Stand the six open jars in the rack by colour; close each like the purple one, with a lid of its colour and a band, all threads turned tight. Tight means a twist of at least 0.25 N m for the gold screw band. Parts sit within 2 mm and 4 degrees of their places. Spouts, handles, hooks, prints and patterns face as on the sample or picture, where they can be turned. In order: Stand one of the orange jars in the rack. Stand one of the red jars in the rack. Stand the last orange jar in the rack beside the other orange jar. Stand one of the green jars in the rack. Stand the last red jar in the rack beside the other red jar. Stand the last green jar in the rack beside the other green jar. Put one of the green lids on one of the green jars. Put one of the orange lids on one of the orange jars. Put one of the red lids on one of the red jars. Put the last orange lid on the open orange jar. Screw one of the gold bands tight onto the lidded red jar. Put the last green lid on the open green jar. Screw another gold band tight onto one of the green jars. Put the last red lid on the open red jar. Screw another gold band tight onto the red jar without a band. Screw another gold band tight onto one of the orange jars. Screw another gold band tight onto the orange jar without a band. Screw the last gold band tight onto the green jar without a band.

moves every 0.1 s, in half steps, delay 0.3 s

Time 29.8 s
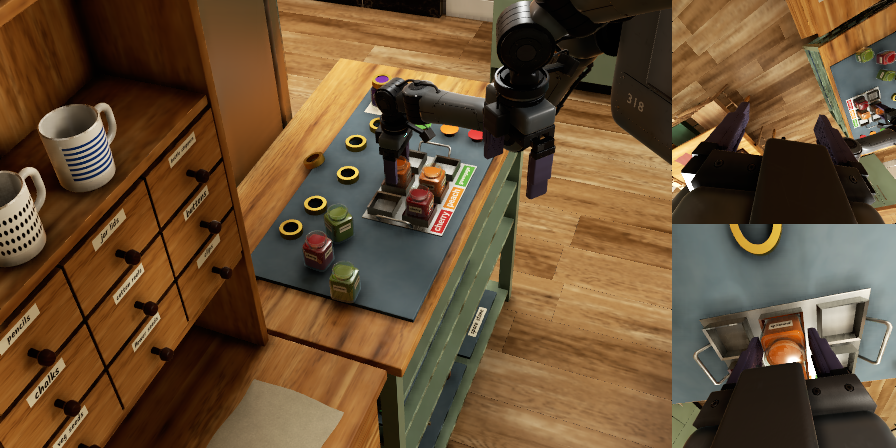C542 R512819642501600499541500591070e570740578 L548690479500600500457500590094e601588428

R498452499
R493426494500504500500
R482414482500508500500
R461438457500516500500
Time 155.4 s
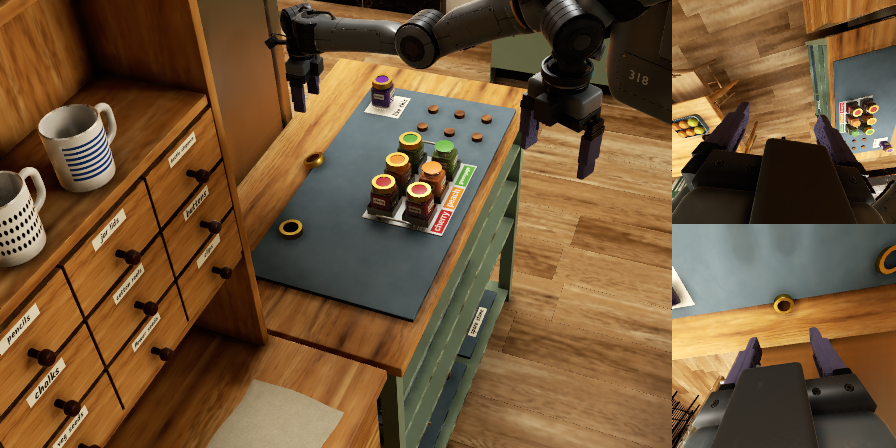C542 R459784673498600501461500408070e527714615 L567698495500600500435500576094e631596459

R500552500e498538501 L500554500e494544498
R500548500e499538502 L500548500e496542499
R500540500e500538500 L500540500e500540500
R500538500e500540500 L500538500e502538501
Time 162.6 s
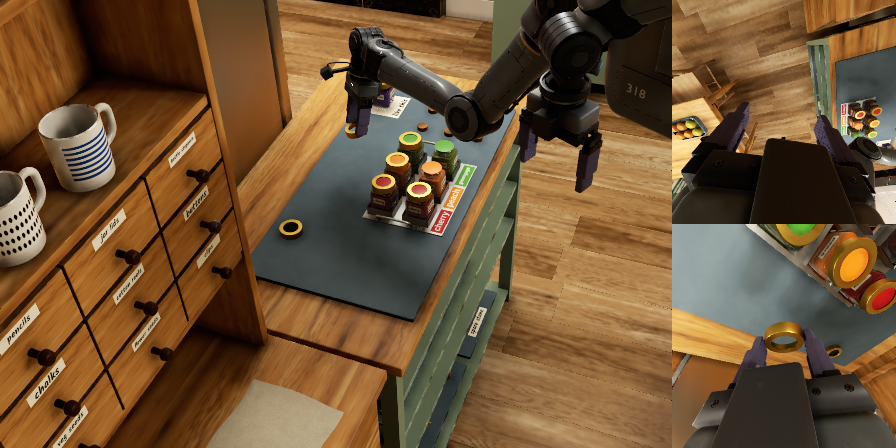C542 R494800661480596481543492410054e552750594 L567704495500600500435500576094e631602459

R545508482498472512500
R521504492500486506500
R505500497499496502500
R500500500
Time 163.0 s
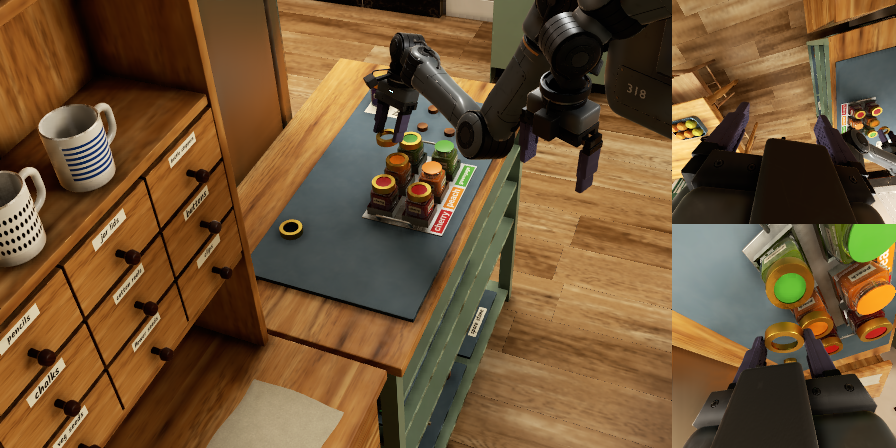C542 R509802655473592472570499429054e554753585 L567704495500600500435500576094e631602459

R499500502
hold
hold
B502504499
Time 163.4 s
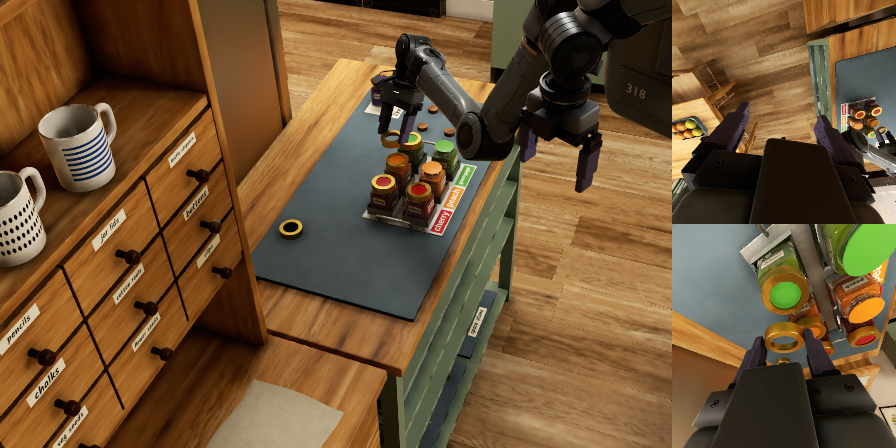C542 R510802655473592471572499430054e554753585 L567704495500600500435500576094e631602459

B505515494
B510529489
B514542485
B517549482
B517550482
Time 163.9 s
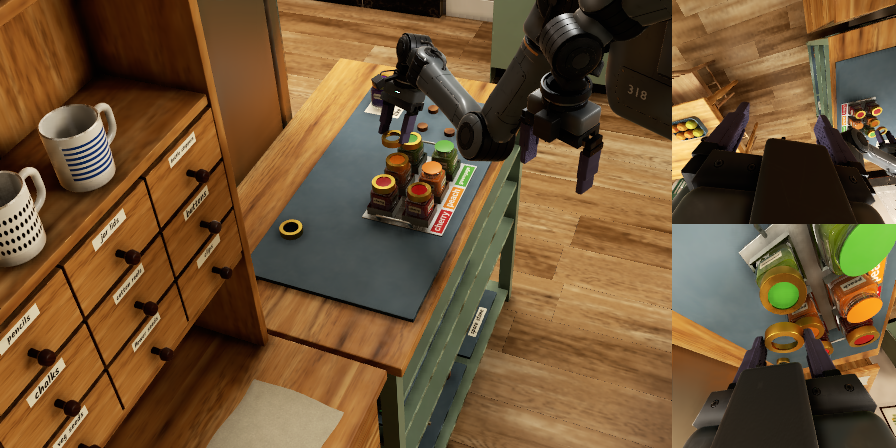C542 R512802653472592472571500429054e558753580 L568704492500600500436500577094e632602453

B515544484
B512533487
B507519492
hold
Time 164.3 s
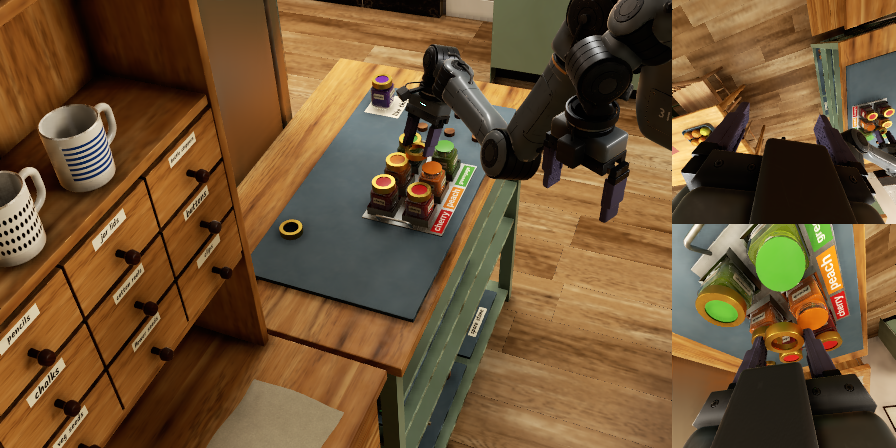C542 R527802637471592473567499426054e568753563 L574704474500600500440500580094e636602432

hold
hold
hold
hold
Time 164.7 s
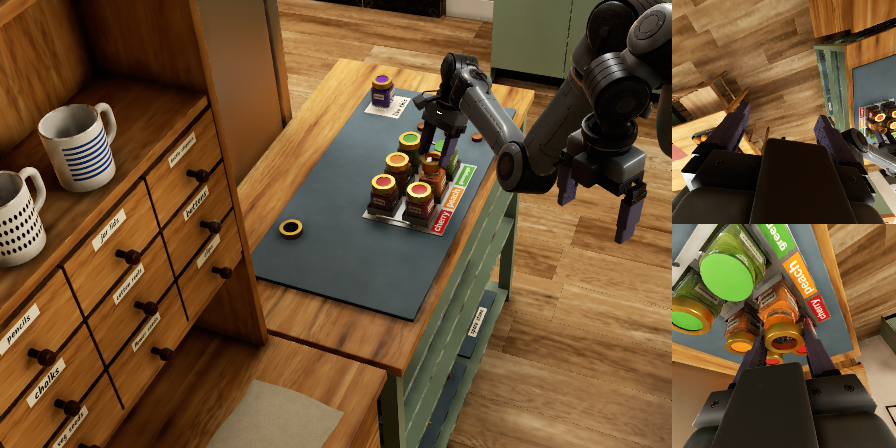C542 R532802632470592474565499424054e570753559 L575704468500600500442500581094e636602427

hold
R500514500
R502530499502500501500
R502532499
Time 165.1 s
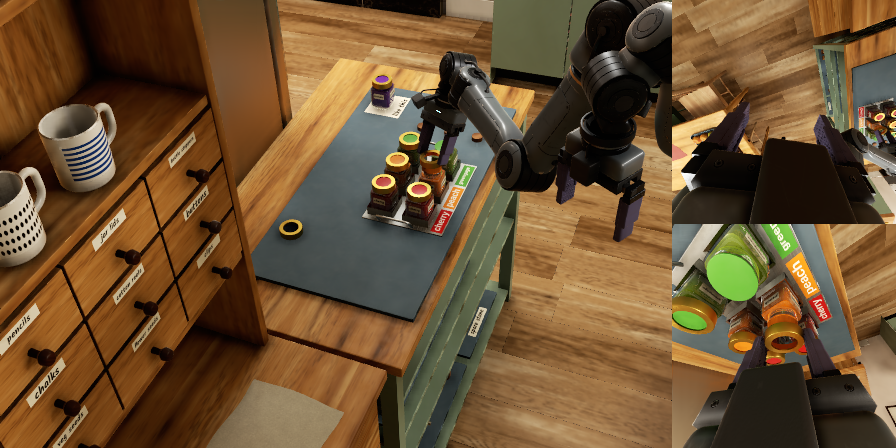C542 R532802633471592474565499424054e570753560 L575704468500600500442500581094e636602428

R500524500
R500512500
hold
R501504498
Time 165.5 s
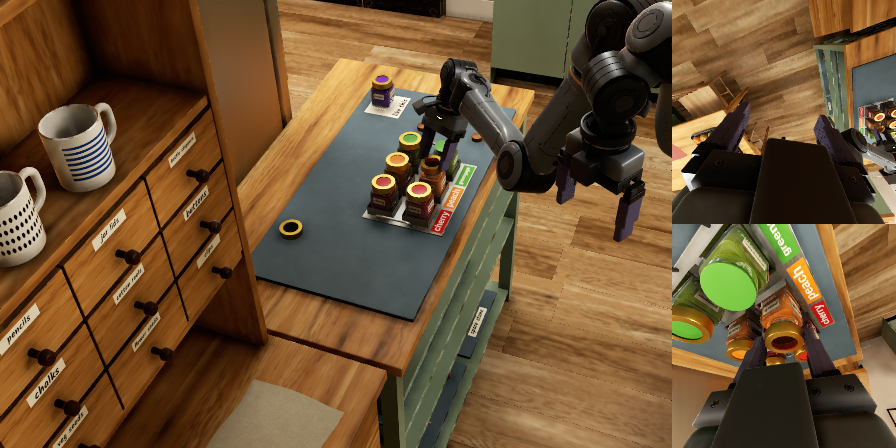C542 R532808633470592475565500424054e571753559 L575704468500600500442500581094e636602428

hold
R500500500500500500500
hold
hold
hold
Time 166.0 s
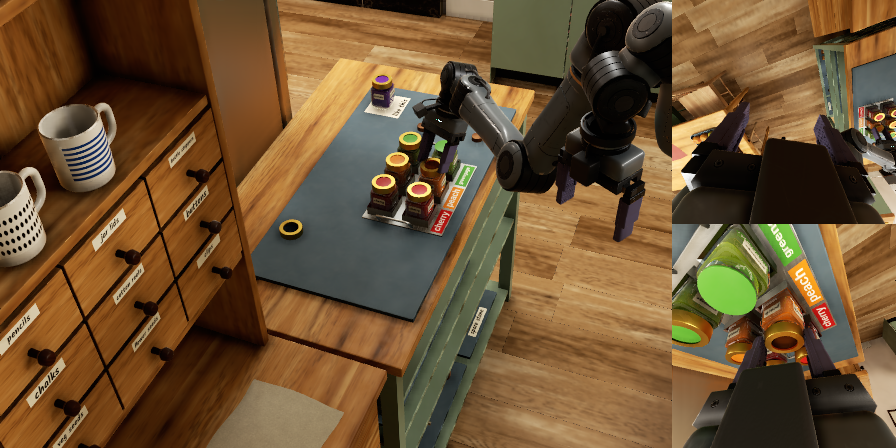C542 R532808633470592475565501424054e571753559 L575704468500600500442500581094e636602428

R500500500500500500514
hold
hold
hold
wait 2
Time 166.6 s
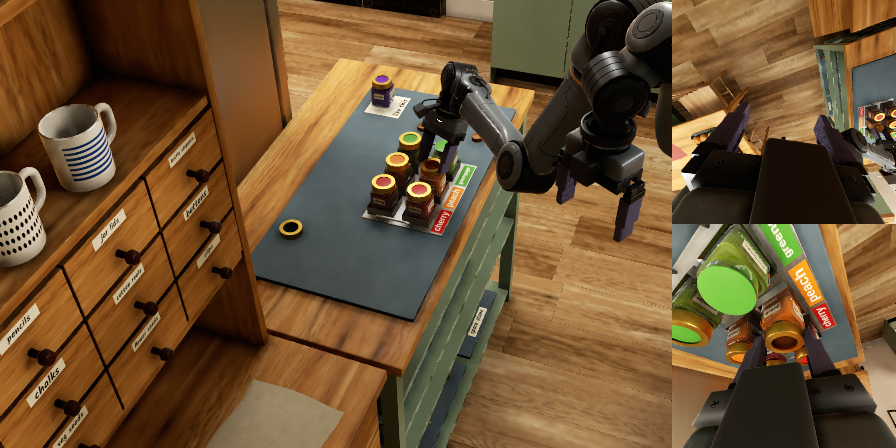C542 R532808633470592475565501424060e571753559 L575704468500600500442500581094e636602428

R500500500501500498500
R500504500508500488500
R500508500520500475500
R500508500528500469500
R500506500531496465500
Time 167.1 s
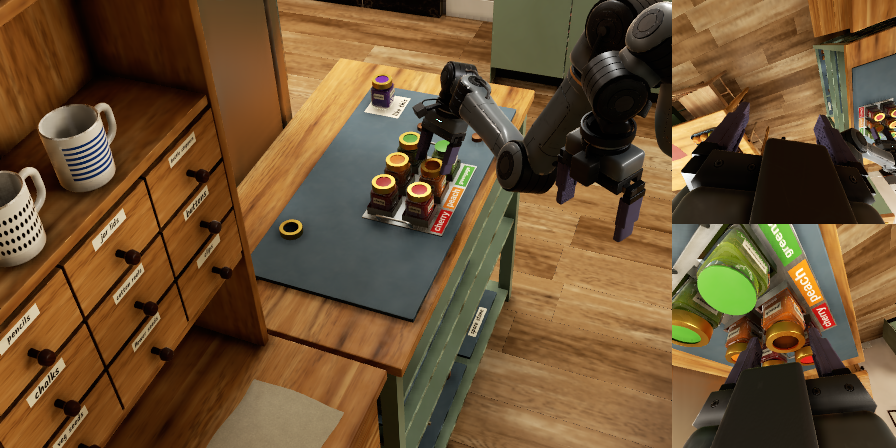C542 R532808633471593476565501424068e573754559 L575704468500600500442500581094e636602428

R500504500526464474500
R501502498516422488500
R501500498506398495500
R500500500502388499500
